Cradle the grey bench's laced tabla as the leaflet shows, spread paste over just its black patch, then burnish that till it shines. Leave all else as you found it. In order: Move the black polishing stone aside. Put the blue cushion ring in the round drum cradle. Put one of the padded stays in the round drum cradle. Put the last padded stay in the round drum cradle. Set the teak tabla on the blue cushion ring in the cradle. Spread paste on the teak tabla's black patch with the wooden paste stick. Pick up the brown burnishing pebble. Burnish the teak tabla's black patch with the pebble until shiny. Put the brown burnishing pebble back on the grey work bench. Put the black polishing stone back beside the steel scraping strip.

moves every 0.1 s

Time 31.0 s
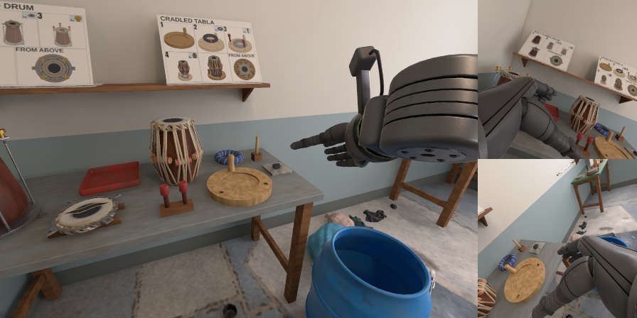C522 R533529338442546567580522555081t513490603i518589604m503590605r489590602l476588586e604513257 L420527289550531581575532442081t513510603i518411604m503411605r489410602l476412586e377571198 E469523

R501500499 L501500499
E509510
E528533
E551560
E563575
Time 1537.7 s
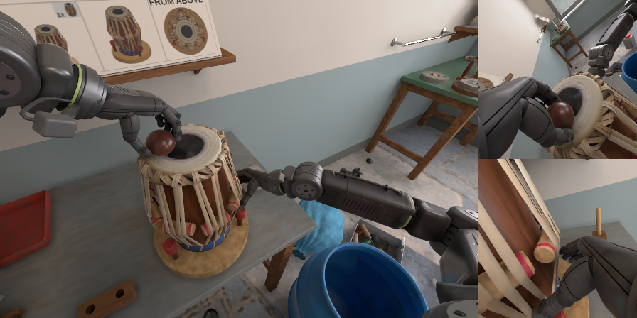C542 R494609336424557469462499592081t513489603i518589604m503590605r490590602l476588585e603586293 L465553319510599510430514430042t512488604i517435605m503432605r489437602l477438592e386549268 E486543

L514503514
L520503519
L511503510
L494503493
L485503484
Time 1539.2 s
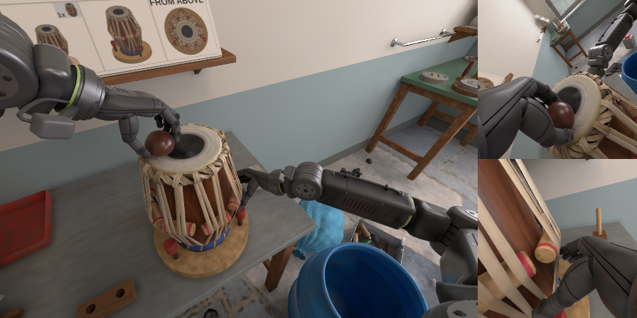C542 R494609336424557469462499592081t513489603i518589604m503590605r490590602l476588585e603586293 L465553320510599510430514430042t512488604i517435605m503432605r489437602l477438592e387550269 E486543

L521503520
L516503515
L500503499
L485503485
L480503480
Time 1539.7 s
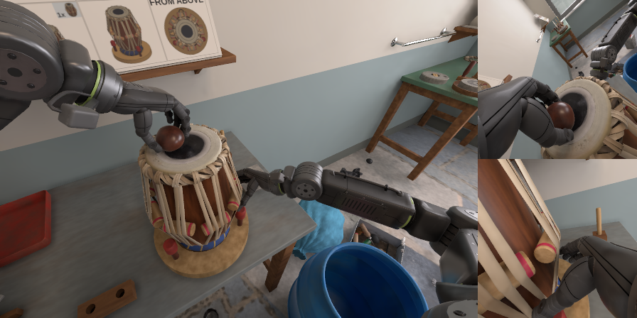C542 R494609336424557469462499592081t513489603i518589604m503590605r490590602l476588585e602586292 L468553322510599510430514430042t512488604i517435605m503432605r489437602l477438592e389550272 E486543

L489503488
L505503504
L514503513
L513503512
hold
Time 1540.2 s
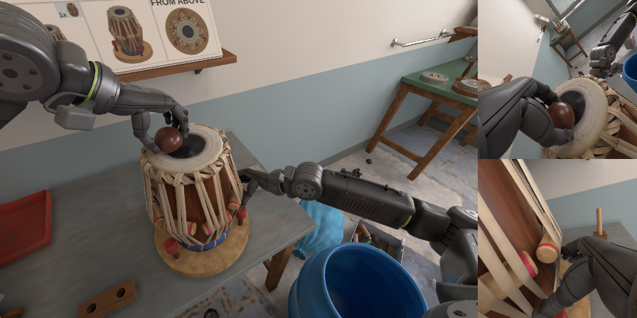C542 R494609336424557469462499593081t513489603i518590604m503590605r490590602l476588585e603586293 L468553323510599509430514430042t512488604i517435605m503432605r489437602l477438592e390550273 E486543

hold
L501503501
hold
L501502501
L501501500e498496498
L501500500t501482497i500509499m500506499r501502500e499493498
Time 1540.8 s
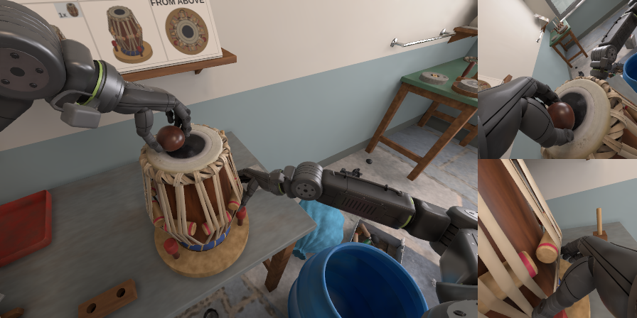C542 R494609336424557469462499592081t513489603i518590604m503590605r490590602l476588585e603586293 L469553323510599509430514430042t512488604i517435605m503432605r489437602l477438592e390549274 E486543

Lt500501500i500501500m500501500r500501500
Li500499500m500499500r500499500l500499500
Lt500501500i500498500m500498500r500498500l500498500
Lt500501500i500497500m500497500r500497500l500497500
Lt500501500i500497500m500497500r500497500l500496500
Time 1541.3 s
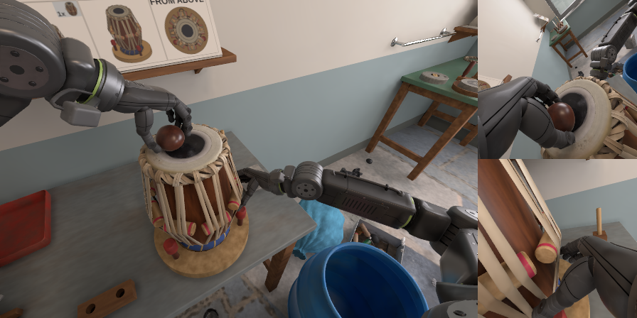C542 R494609336424557469462499593081t513489603i518589604m503590605r490590602l476588585e603586293 L469553323510599509430513430047t512492604i518433605m503431605r489435602l477436592e390548273 E486543

Lt500507500i500493500m500493500r500491500l500489500
Lt500505500m500495500l500490500
Lt501502500i500496500m500498500
hold
Lm501502500
Lt500499500
Lt500499500
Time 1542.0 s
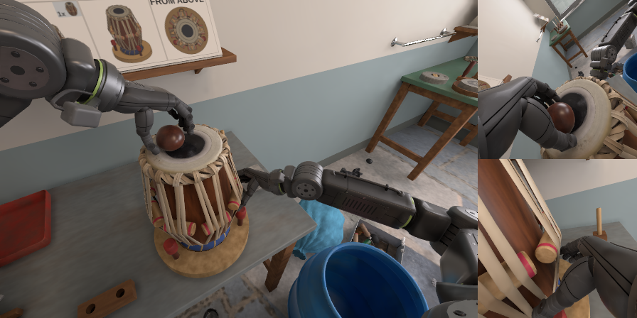C542 R494609336424557469462499592081t513489603i518589604m503590605r490590602l476588585e603586293 L469553323510599509430513430056t513496604i518427606m503426605r489427602l477425592e390548273 E486543

hold
hold
L499499499
L498498500501500500500e497497497
Le497497497
L498498499
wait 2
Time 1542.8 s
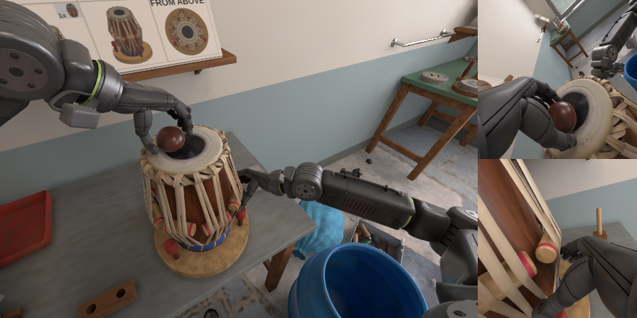C542 R494609336424557469462499592081t513489603i518589604m503590605r490590602l476588585e603586292 L469553324510599510430514430056t513495604i518427606m504427605r489427602l477425592e389547272 E486543

hold
Lt500494500i500504500m500505500r500505500l500504500
hold
Lt500494500i500504500m500505500r500505500l500504500
Lt500499500i500505500m500505500r500505500l500503500
Lm499500500r500505500l500504500
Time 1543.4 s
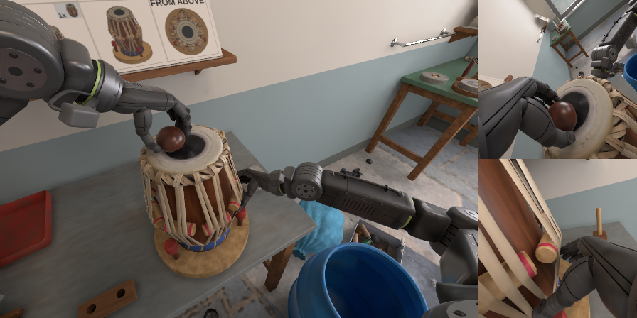C542 R494609336424557469462499592081t513489603i518589604m503590605r490590602l476588585e603586292 L469553324510599510430514430047t513491604i518431606m504431605r489432602l477430592e389547272 E486543

Li500505500r500505500l500504500
Lt500493500i500502500m500502500r500504500l500505500
Lt501480498i500508499m500506499
Lt502468493i500514497m501509498
Lt502466490i499517496m500510497
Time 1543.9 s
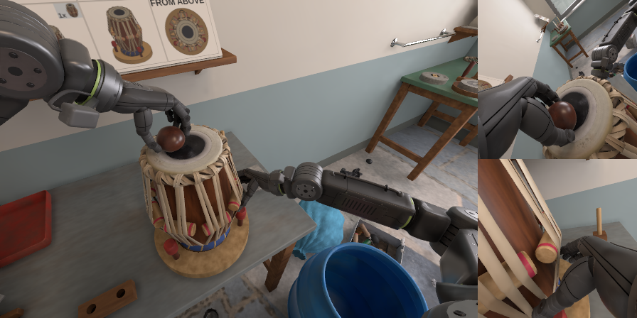C542 R494609336424557469462499592081t513489603i518589604m503590605r490590602l476588585e603586293 L469553324510599510430514430043t513489605i518434606m503432606r489437602l477436592e389547272 E486543

Lt502467490i499519496m500512497r500505499l500501500
Lm500513497l500502500
hold
Lt500476494i500515497m501511498r501504499
Lt500477495m501510498
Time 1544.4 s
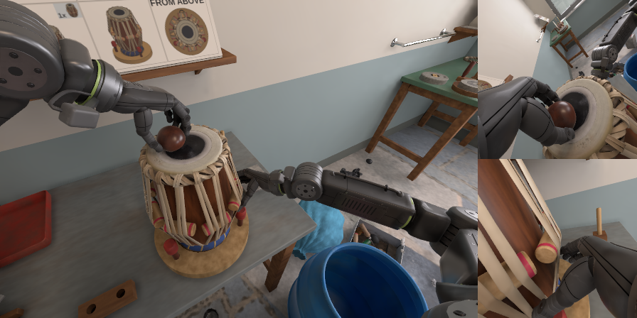C542 R494609336424557469462499592081t513489603i518589604m503590605r490590602l476588585e603586292 L469553324510599510430514430042t514488605i518434605m503432605r489438602l477438592e389547272 E486543

hold
L500500499i499514498
L500502499
hold
Lt500474494r500503500
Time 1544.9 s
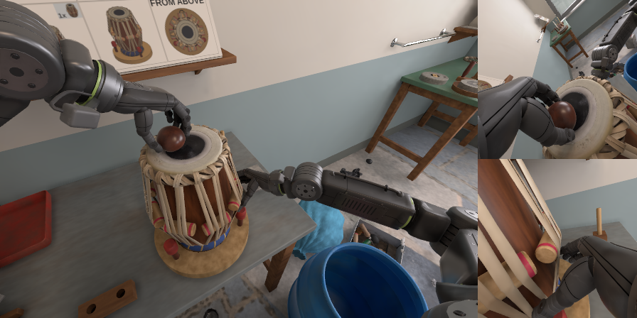C542 R494609336424557469462499592081t513489603i518589604m503590605r490590602l476588585e603586293 L469553324510599510430514430043t513488605i518434605m503432605r489438602l477438592e389547272 E486543

L494503493t500471493i499516497m501511498
L485503484t501468491i499518497r501504500
L484503483t501467490i499519496m501513497r501505499
L493502493
L508502508
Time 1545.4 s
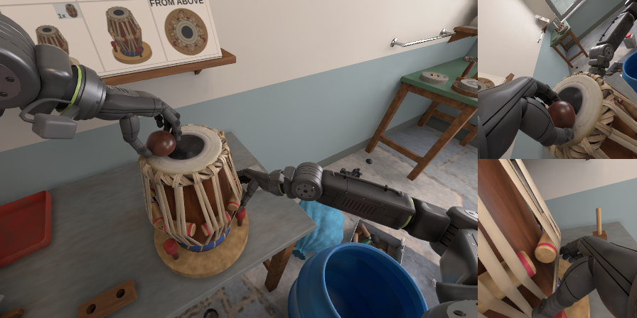C542 R494609336424557469462499592081t513489603i518589604m503590605r490590602l476588585e603586293 L465553320510599511430515430042t513487604i518433606m503431606r489437602l477438592e386548268 E486543

L521502520499501500500
L517503516
L501503500
L486502484
L479502478
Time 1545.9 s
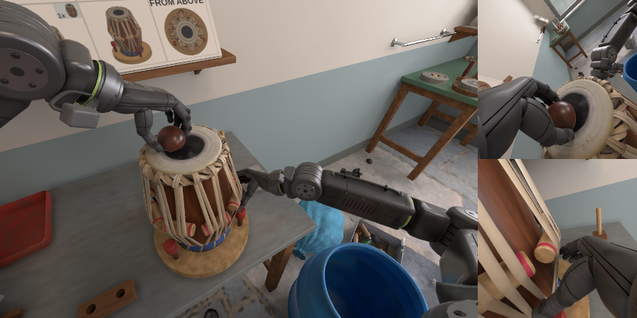C542 R494609336424557469462499592081t513489603i518589604m503590605r490590602l476588585e602586292 L468553323510599510429514431042t513488604i518434605m503432605r489438602l477438592e388548271 E486543

L486502486
L503502503
L515503514
L517503515
L506503505
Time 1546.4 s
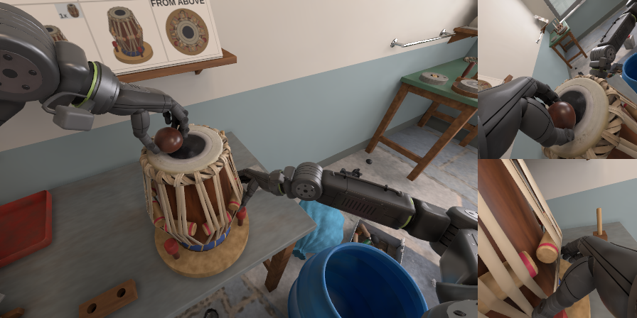C542 R494609336424557469462499593081t513489603i518590604m503590605r490590602l476588585e603586293 L469553323510599510429514431042t513489604i518435605m504433605r489438602l477438592e389548272 E486543

L490503490
L484503484
L489503488
L501502500
L515503514
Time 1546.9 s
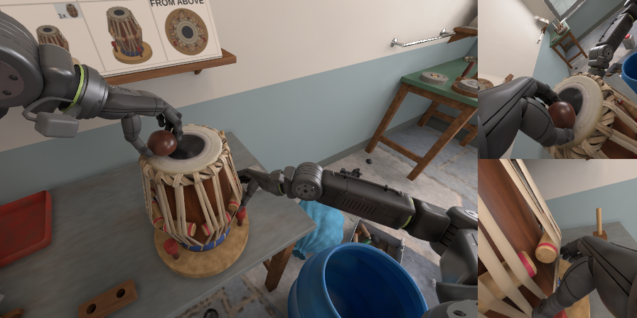C542 R494609336424557469462499592081t513489603i518589604m503590605r490590602l476588585e603586293 L466553321510599510429514431042t513488604i518435605m504433605r489438602l477438592e387549269 E486543

L516503515
L507503505
L491503490
L479503478t503466490i499517496m500511498
hold
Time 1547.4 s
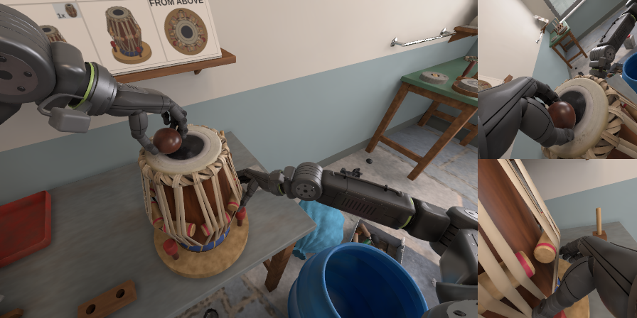C542 R494609336424557469462499592081t513489603i518589604m503590605r490590602l476588585e602586292 L467553321510599510429514431042t513488604i518434605m503432605r489438602l477438592e387549270 E486543

L498502498
L514502514
L521503521
L513503512
L496503494
